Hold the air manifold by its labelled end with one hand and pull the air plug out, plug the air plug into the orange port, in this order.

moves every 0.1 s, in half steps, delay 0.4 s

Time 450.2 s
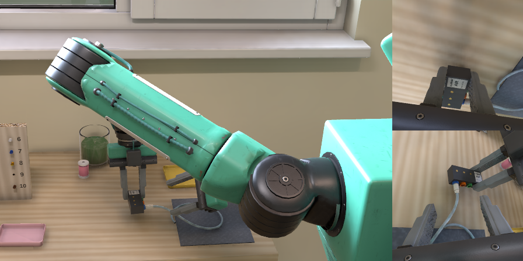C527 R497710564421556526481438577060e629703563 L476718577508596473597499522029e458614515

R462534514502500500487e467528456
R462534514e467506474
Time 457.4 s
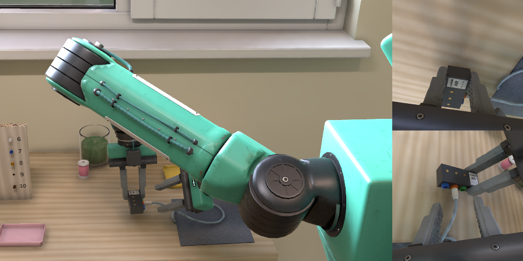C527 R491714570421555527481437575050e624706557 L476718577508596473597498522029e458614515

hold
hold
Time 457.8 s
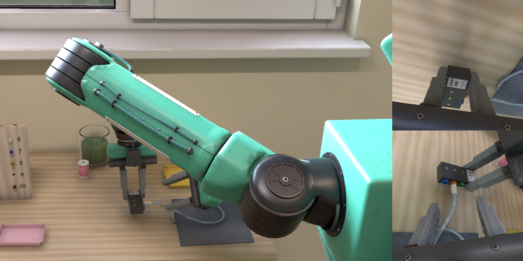C527 R494712569421556527481437575050e626709556 L476719577508596473598499522029e458614515

R525458491 L502500500500516500500
R531444490e510486517 L502500502500522500500
R535436490e512482522 L500500504502528500500
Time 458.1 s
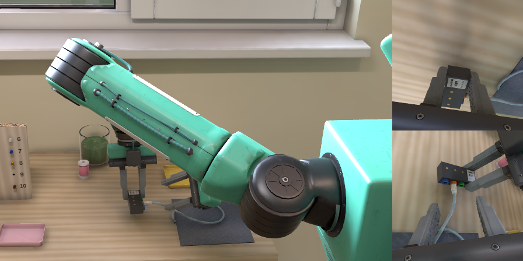C527 R494712569421556527481437575050e626709556 L476719577508596473598498522029e458614515

R534438488e510484519 L499500506502532502500
R525452489e505488513 L500500504500534502500
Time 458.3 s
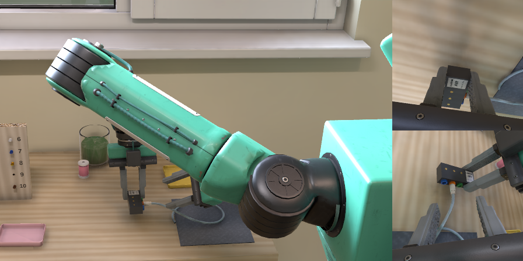C527 R495709569421556527481437575050e626708557 L476719577507596473598498519029e458614516

R517470494e503492508 L499500506500536500500
R508486497e502496504 L499502506500536500500
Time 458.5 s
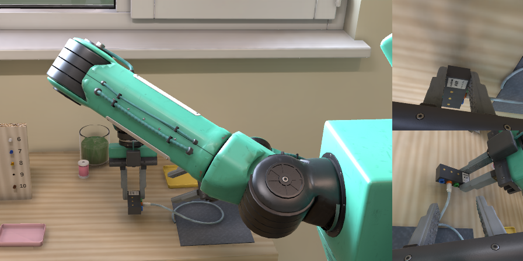C527 R498704568421556527481437575050e628707559 L476719578505596472599498511029e459614517

Re500498502 L500502504502536502500
R502498498 L502502504502536502500
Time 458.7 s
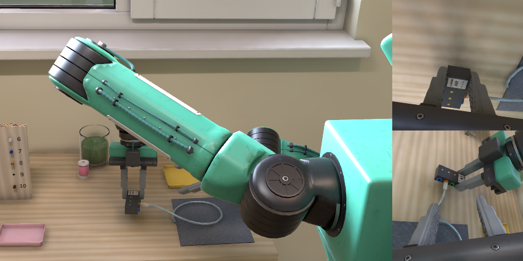C527 R502697567421555527481437575050e629706561 L475719578501596472600499499029e459614517

L501502506500536500500
L499502506500536500500
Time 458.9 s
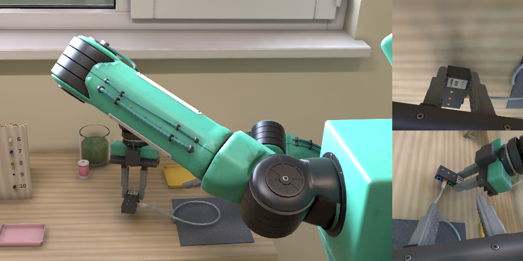C527 R504694566421556527481437575050e629705562 L475720579497596472599499486029e460614519

L499502506502534500500
L501502506502534500500
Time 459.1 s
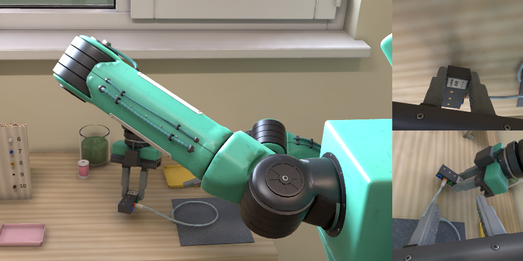C527 R504693566421556527481437575050e629705562 L475720580493596473596499473029e460614520

L501504506500532502500
L499512506500528502500
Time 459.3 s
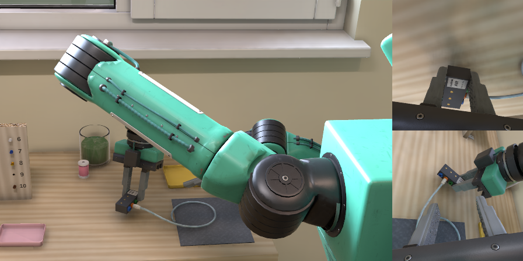C527 R504693566421556527481437575050e629705562 L475721580490596475593500463029e461614520

L500520504500520500500
L502522500500514500500
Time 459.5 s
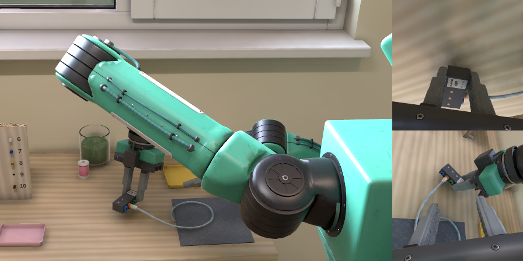C527 R504693566421556527481437575050e629705562 L474722581486596477586500448029e461614521

L502518500502508500500
L502508500502504500500
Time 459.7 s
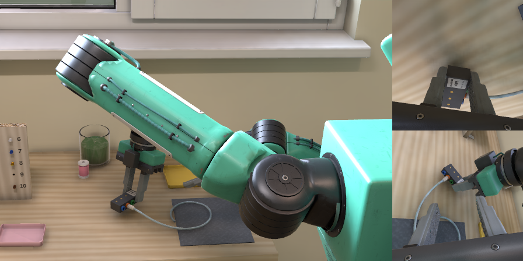C527 R504693566421556527481437575050e629705562 L474722582483596479578500438029e461615521

hold
hold
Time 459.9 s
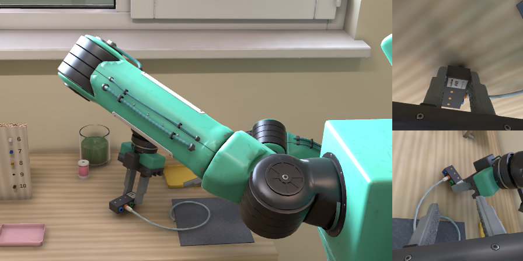C527 R504693566421556527481437575050e629705562 L474725583482596480573500432029e462616523

L500498498500500500527
hold
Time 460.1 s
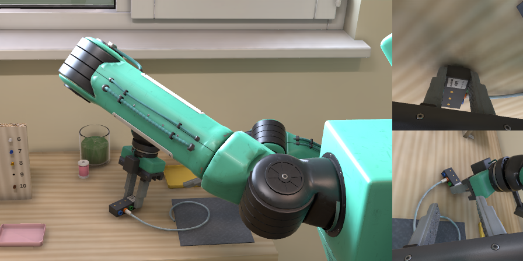C527 R504693566421556527481437575050e629705562 L474727583481596481571500429029e462617523

L502498498
hold
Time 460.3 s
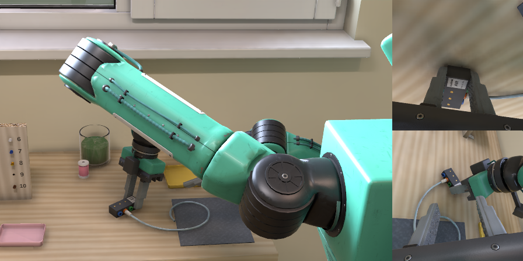C527 R504693566421556527481437575050e629705562 L474727583481596481570500429029e462617524

L502496498
L504488500
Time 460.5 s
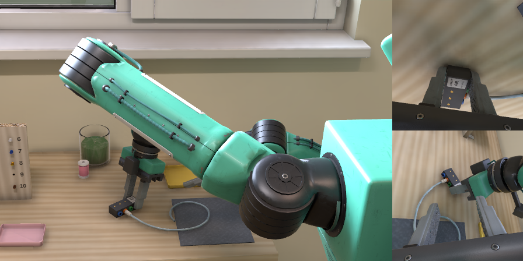C527 R504693566421556527481437575050e629705562 L474727583481596481570500429041e462617524

L506478503
L509460505
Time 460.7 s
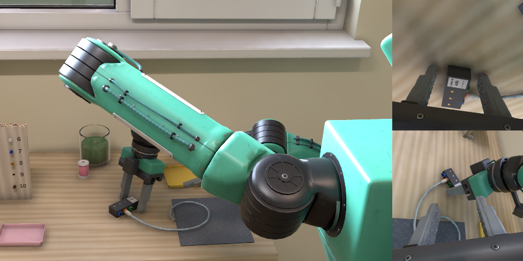C527 R504693566421556527481437575050e629705562 L474728583481596481570500429056e462617524

L511444507
L513428510
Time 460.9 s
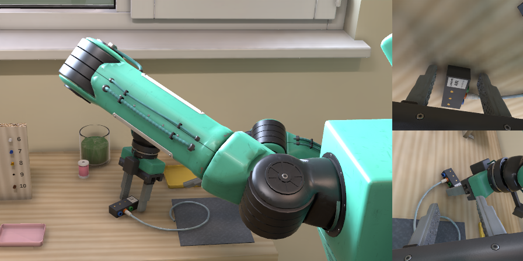C527 R504693566421556527481437575050e629705562 L474727583481596481570500429056e462617524

L513418510
L513422508
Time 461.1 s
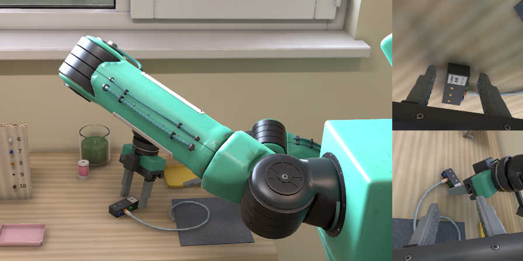C527 R504693566421556527481437575050e629705562 L475725584481596481570500429056e462616523

L509434505
L508452503
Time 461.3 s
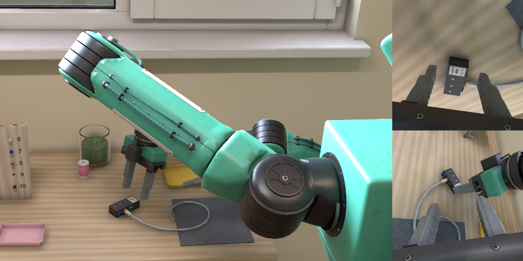C527 R504693566421556527481437575050e629705562 L476718585481596481570500429056e462613522

L506472503
L504486500
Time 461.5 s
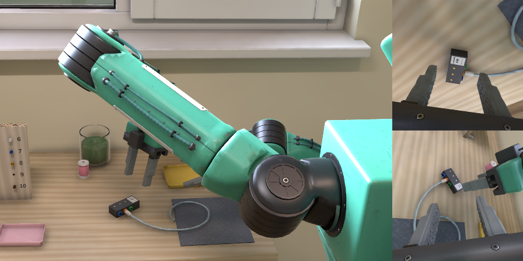C527 R504693566421556527481437575050e629705562 L477709586481596482570501429056e463609520

hold
hold
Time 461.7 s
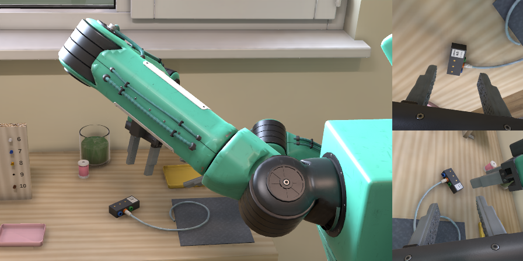C527 R504693566421556527481437575050e629705562 L478703587481596482570500429056e463606519

hold
hold
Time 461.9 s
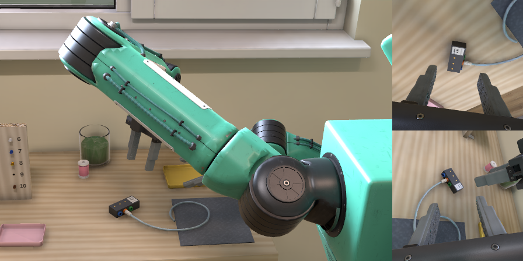C527 R504693566421556527481437575050e629705562 L478701587481596481570500429056e464605518

hold
hold
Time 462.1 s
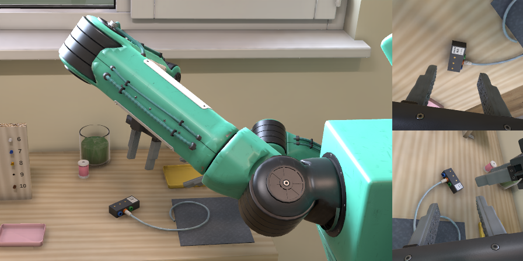C527 R504693566421556527481437575050e629705562 L478701587481596481570500429056e464605518

hold
hold
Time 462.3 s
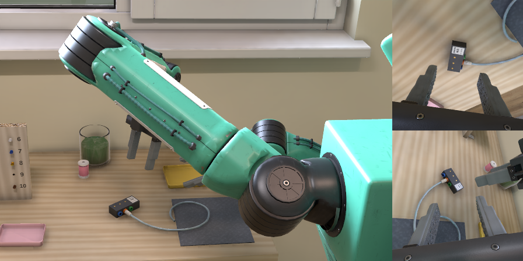C527 R504693566421556527481437575050e629705562 L478701587481596481570500429056e464605518

hold
hold
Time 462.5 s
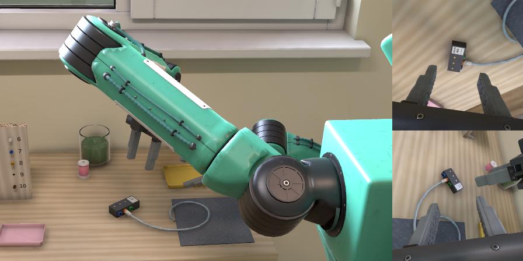C527 R504693566421556527481437575050e629705562 L478701587481596481570500429056e464605518

hold
hold
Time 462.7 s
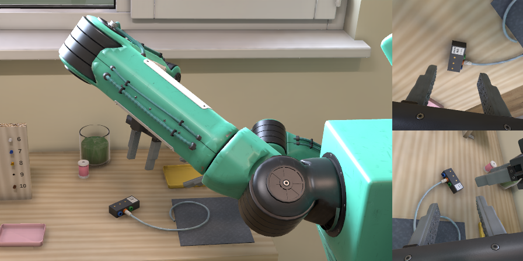C527 R504693566421556527481437575050e629705562 L478701587481596481570500429056e464605518

done
